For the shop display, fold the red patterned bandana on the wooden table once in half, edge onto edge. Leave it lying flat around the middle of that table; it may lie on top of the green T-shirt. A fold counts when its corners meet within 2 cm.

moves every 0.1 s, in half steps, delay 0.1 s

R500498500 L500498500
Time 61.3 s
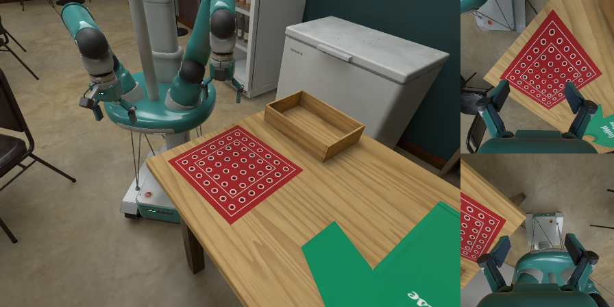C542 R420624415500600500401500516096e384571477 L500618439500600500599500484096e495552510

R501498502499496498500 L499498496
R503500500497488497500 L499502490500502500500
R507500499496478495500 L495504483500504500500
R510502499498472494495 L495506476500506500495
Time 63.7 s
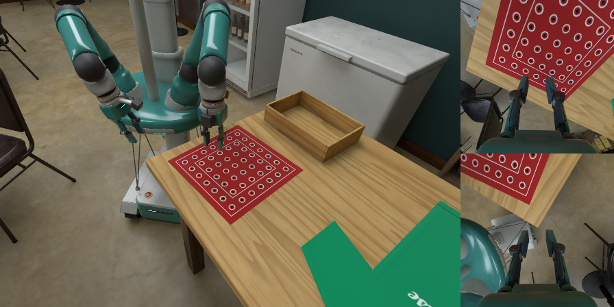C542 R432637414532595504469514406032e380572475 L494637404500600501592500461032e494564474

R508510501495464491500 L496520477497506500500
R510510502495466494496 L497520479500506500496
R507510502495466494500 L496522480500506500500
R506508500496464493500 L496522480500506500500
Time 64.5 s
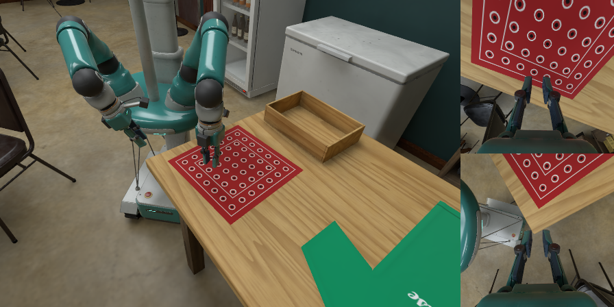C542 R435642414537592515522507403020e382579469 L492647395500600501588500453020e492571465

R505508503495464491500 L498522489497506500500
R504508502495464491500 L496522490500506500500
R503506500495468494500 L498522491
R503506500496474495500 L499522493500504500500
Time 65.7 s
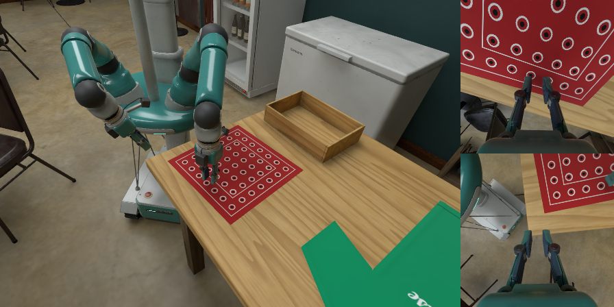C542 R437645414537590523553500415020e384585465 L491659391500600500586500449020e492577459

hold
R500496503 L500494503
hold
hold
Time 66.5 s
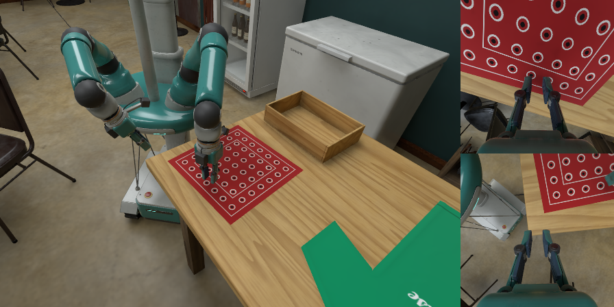C542 R437645414537590523553500415020e384585465 L491659391500600500586500449020e492577459

L502526499
L502524499
hold
L498494501
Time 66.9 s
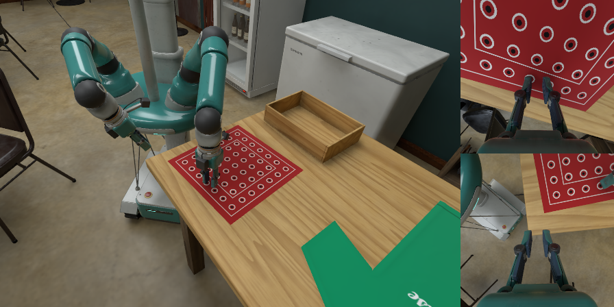C542 R437645414537590523553500415020e384585465 L492664391500600500586500449020e493579458

hold
L500496500
L501502502
L501502502
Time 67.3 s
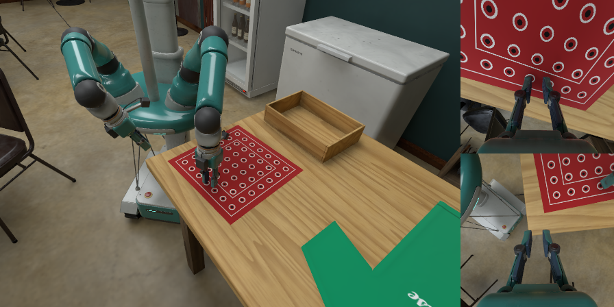C542 R437645414537590523553500415020e384585465 L491663391500600500586500449020e493578458

L500502500
L500500500
L498498501500502500500
L489498499500504500500
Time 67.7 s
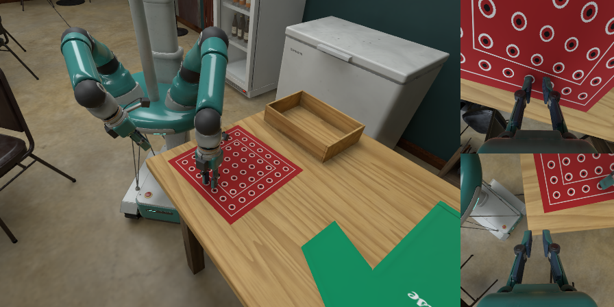C542 R437645414537590523553500415020e384585465 L491664391500600500586500448020e493579458

L476498497500506500500
L462498493500510500500
L452498491500512500500
L447500491500514500500
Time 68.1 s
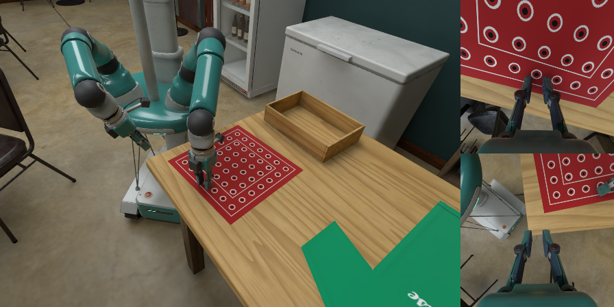C542 R437645414537590523553500415020e384585465 L484664389500600500582500443020e489579456

L448500492500514500500
L457498493498512501500
L469498495498508501500
L483498499500504500500
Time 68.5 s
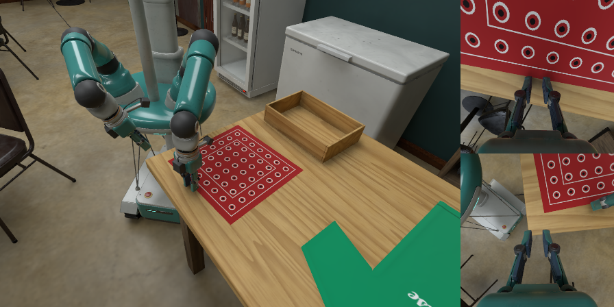C542 R437645414537590523553500415020e384585465 L475664388500600500577500436020e485580454

hold
hold
L504496502
L511490504500496500500
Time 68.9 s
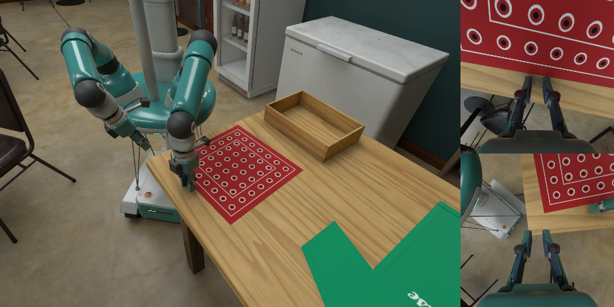C542 R437645414537590523553500415020e384585465 L474665388500600500577500436020e484580454

L524484506500492500500
L540484510500488500500
L554488514500488500500
L557494514500488500500
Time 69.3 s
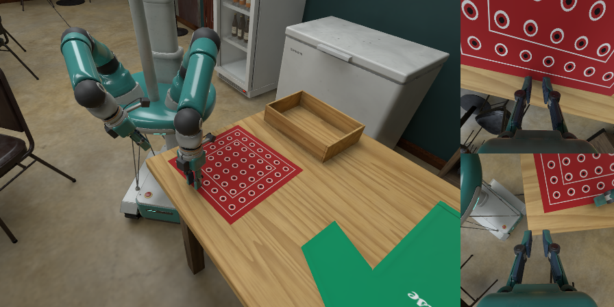C542 R437645414537590523553500415020e384585465 L482662389500600500581500441020e488578456

L553500512500490500500
L540504510500490500500
L527506506500490500500
L513506502
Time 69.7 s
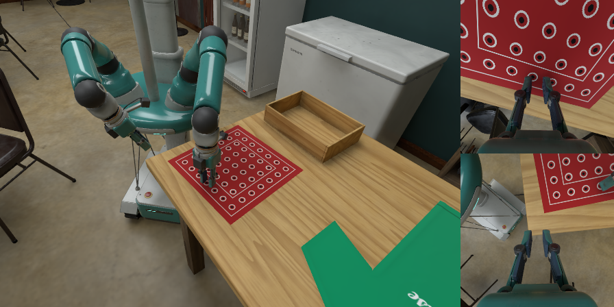C542 R437645414537590523553500415020e384585465 L491663391500600500585500448020e492578458

hold
hold
hold
L500498503
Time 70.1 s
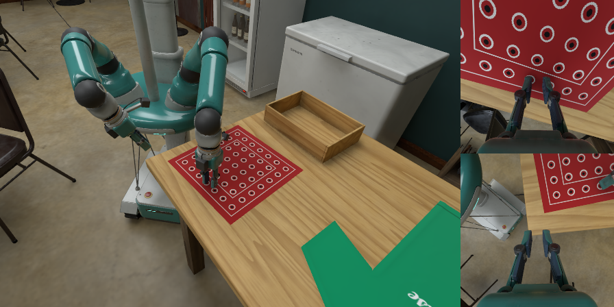C542 R437645414537590523553500415020e384585465 L491664391500600500586500448020e493579458

L500504503
L498506501
hold
hold
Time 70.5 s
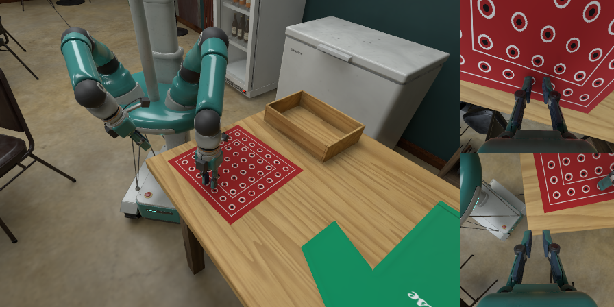C542 R437645414537590523553500415020e384585465 L491665391500600500586500448020e493579458

L501500502
hold
hold
hold
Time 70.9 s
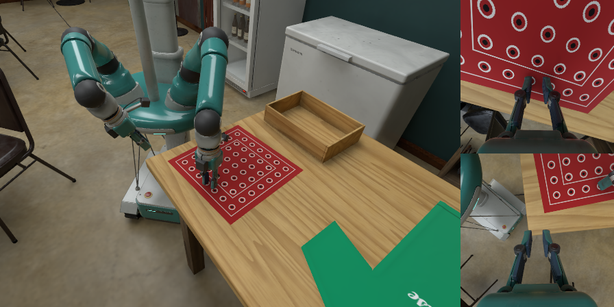C542 R437645414537590523553500415020e384585465 L491665391500600500586500448020e493579458

hold
hold
hold
L494502500500502500500
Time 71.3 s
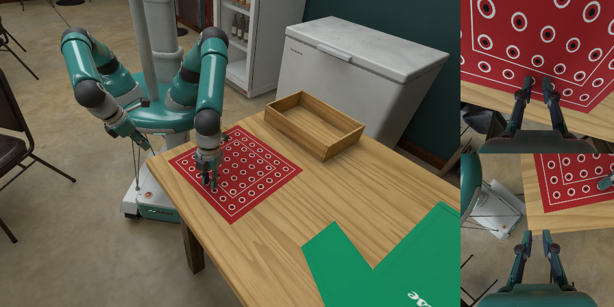C542 R437645414537590523553500415020e384585465 L491665391500600500586500448020e493579458

L483502499500504500500
L469502495500508500500
L457502493500510500500
L450502491500512500500
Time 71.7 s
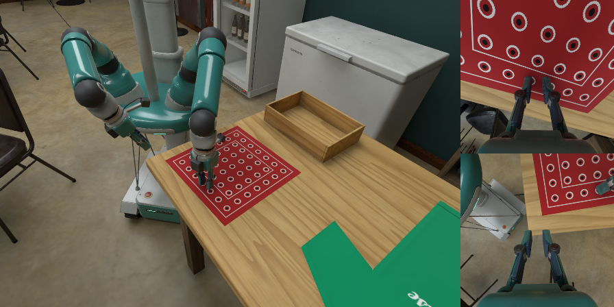C542 R437645414537590523553500415020e384585465 L486665390500600500583500444020e490579456

L445502492500514500500
L448502492500514500500
L457502493500510500500
L472502495500508500500
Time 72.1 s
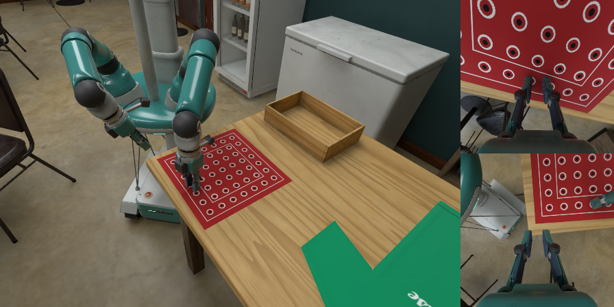C542 R437645414537590523553500415020e384585465 L476665388501600500578499437020e485580454

hold
L496502501
hold
hold
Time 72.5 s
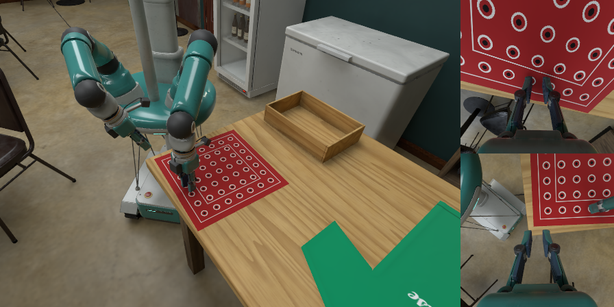C542 R437645414537590523553500415020e384585465 L474665388501600500577499436020e484580454

hold
R505500503 L505484512
R511502506 L512464529501504502500
R515502508 L526452551498508501500
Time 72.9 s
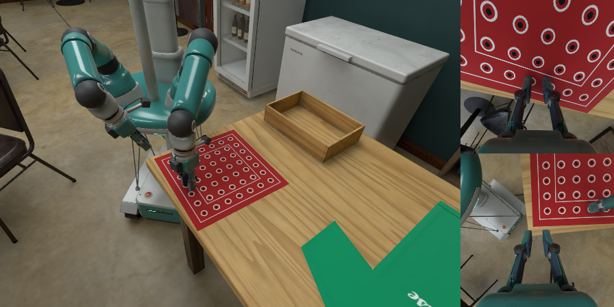C542 R438646415537590523553500415020e385585466 L475662390500600500576500435020e485577457

R514502507 L538454573500510500500
R512502508 L545462588500512500500
R511502506 L549472593500510500500
R511502506 L549478595500510500500
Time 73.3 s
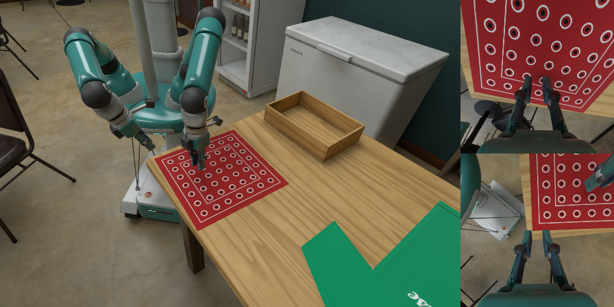C542 R440647416537590523553500415020e386585466 L484654407500600499570499429020e492565473

R510504505 L550482597503510500500
R508506503 L550488597503510500500
R508506503 L550492597502508499500
R508508506 L549496598500508500500
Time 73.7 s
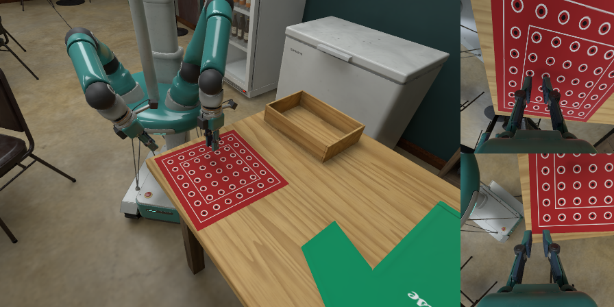C542 R442648417537590523553500415020e387585466 L495652428500600499565500424020e497558491

R507512505 L549498598500510500500
R505516503 L550504597502510499500
R505520503 L550512594502510499500
R505524503 L544520584502512499500
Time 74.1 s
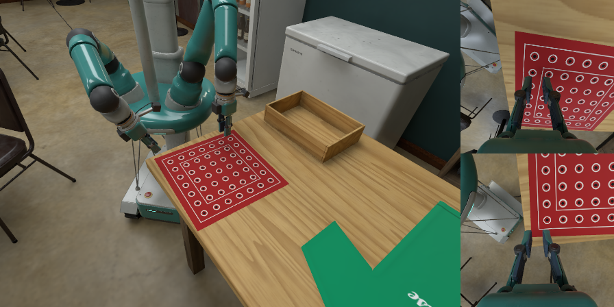C542 R444652418537590523553500415020e388586466 L505654448500600499560499420020e497553507

R505530503 L535526570502512499500
R503534503 L524530546502510499500
R500532500 L515530527502508499500
R500518500 L506520510
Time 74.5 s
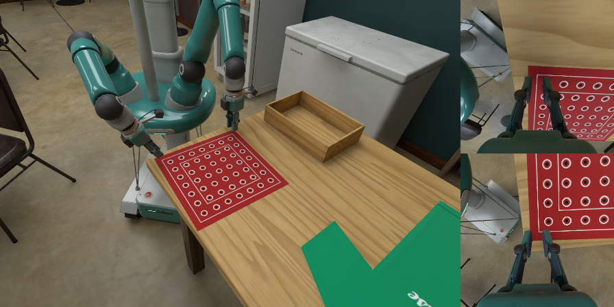C542 R444659418537590523553500415020e388588464 L510660459500600500553500415020e497553511

hold
hold
R500496500 L500496503
R500500500 L501500502
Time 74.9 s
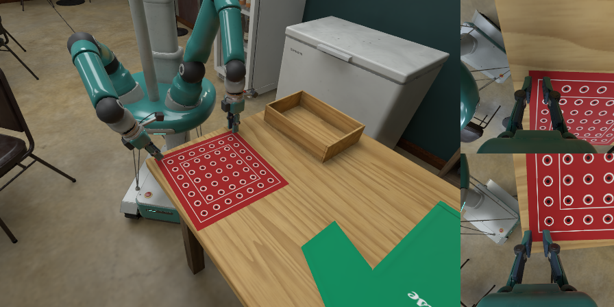C542 R444660418537590523553500415020e388588464 L511661460500600500553500415020e497553510

R501512504 L502510506
R500520506 L505518509
R498516504 L504520507
R497506503 L501516504
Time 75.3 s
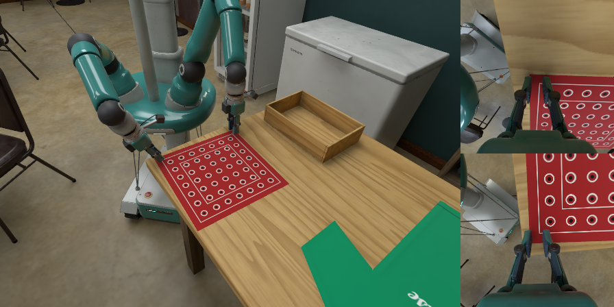C542 R444663419537590523553500415020e388588464 L511665461500600500553500415020e498554508

R497500500
L501500502
R502500499 L501500502501500502500
R503502500
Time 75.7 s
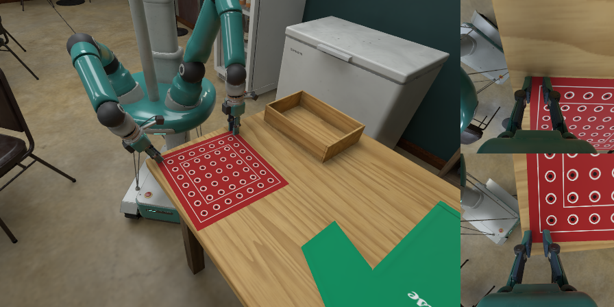C542 R444664418537590523553500415020e388589464 L511665461500600500553500415020e498554508

R504504502 L500502500
R504504505
R503504503
R503504503502498499495 L500502500500500500495
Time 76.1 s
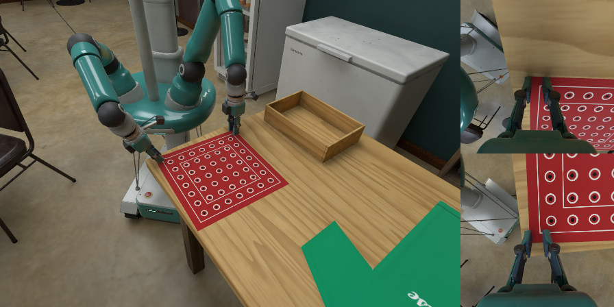C542 R444664418537590523553500415020e388588464 L511665461500600500553500415020e499554508

R501506502
R500504500501500502490 L497502500500500500490
R498506501
R498506501501500502497 L497502500501500502497
